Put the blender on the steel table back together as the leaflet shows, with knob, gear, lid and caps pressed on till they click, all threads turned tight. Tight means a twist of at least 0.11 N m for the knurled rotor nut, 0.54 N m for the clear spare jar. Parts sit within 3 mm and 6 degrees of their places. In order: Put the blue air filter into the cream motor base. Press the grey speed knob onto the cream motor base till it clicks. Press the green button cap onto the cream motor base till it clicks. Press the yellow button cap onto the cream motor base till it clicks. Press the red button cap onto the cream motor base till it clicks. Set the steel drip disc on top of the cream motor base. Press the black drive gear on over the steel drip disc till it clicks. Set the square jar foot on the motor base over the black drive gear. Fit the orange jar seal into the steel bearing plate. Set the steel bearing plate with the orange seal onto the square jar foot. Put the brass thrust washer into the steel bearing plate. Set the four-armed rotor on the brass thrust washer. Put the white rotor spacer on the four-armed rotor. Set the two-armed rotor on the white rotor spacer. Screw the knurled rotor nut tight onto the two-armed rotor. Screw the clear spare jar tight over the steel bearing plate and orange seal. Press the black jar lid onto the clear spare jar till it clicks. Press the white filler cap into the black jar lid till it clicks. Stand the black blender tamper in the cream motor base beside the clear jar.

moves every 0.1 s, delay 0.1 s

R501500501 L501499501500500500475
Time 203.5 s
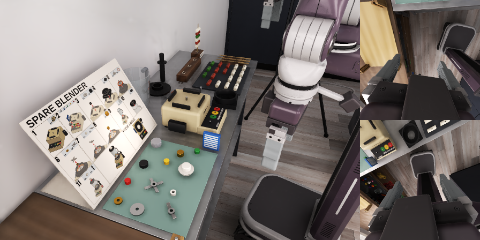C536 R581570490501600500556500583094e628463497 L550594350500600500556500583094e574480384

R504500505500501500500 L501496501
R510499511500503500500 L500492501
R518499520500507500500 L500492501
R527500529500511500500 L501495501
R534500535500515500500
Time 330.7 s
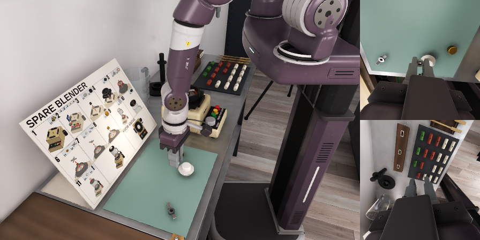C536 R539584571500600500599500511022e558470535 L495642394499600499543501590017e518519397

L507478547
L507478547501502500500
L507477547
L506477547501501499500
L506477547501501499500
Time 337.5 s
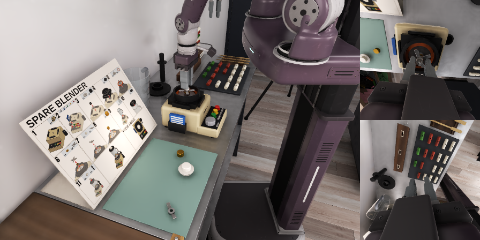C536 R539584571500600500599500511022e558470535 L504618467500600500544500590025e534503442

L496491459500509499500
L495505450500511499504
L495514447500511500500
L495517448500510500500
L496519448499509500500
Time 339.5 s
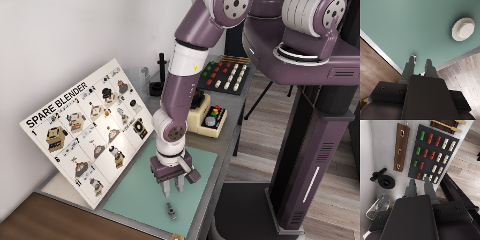C536 R539584570500600500599500511022e558470535 L493647364501600501590499543029e519527377

L500504490499503501500
hold
hold
hold
hold
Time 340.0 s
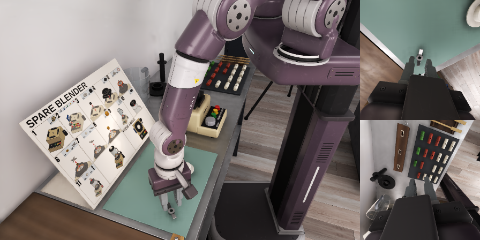C536 R539584570500600500599500511022e558470535 L493649358500600500592500538029e519530374

L501508499
L501516499500499500500
L500517499
L500515500
L501509500
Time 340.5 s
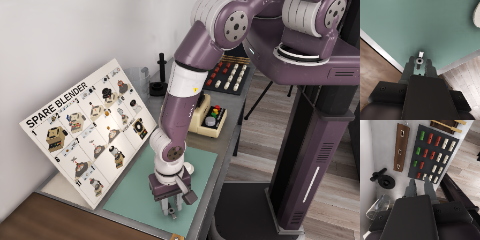C536 R539584570500600500599500511022e558470535 L492655358500600500592500539029e518535373

L501502500
hold
hold
L501499500500500500472
hold
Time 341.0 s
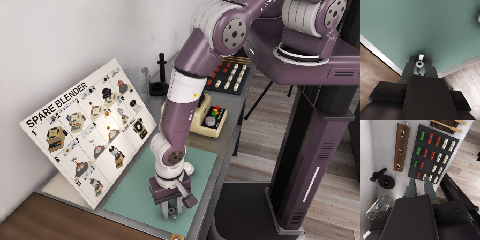C536 R539584570500600500599500511022e558470535 L492657358500600500592500539029e518537373

hold
hold
L500498500
L501491502
L501484507
L503480521500501500500
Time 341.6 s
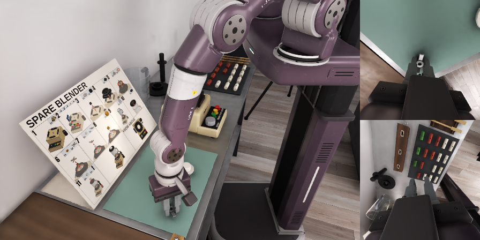C536 R539584570500600500599500511022e558470535 L492655359500600500592500539018e518535373

L505478535
L505478544500502500500
L505479549501503499500
L506480551501504499500
L506479550501504500500
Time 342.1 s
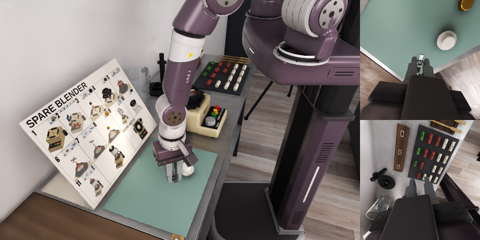C536 R539584571500600500599500511022e558470535 L494644380500600499593500536018e518522386

L505479550501505500500
L506479550501506499500
L505479550501506499500
L505479550502506500500
L505479550502506500500
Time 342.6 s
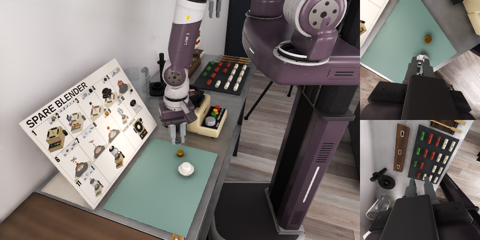C536 R539584571500600500599500511022e558470535 L496632408500600499596500526018e520511406

L505479550501506500500e513484531
L505479550501506499500e515487530
L505479550501506499500
L505479550501505500500
L505479550501505500500
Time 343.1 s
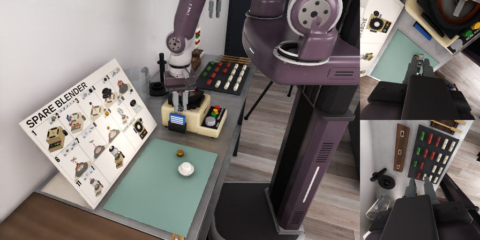C536 R539584571500600500599500511022e558470535 L499621435499600499599501516018e527502422

L505479550501504499500
L505480549501503499500
L504481547
L504483542
L503488532501501500500
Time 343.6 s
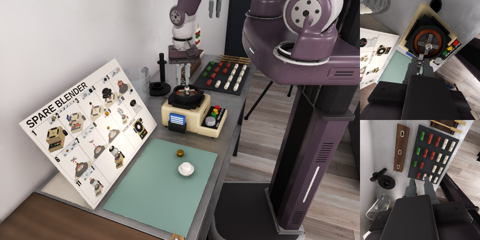C536 R539584571500600500599500511022e558470535 L501610462500600499599500510018e534497436

L503493520
L501495510
hold
hold
hold
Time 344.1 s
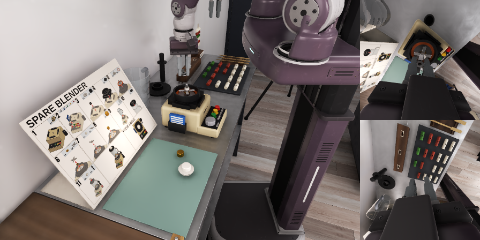C536 R539584571500600500599500511022e558470535 L502608469500600500600500509018e535497440

L504506497
L507511496
L508514495
L507514495
L505512497
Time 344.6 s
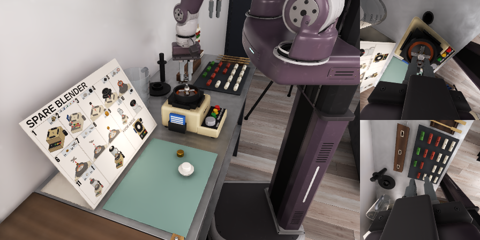C536 R539584571500600500599500511022e558470535 L504613468500600500600500509018e535499441

L502508498
L501506499
L500505499
L500504500
L501504499
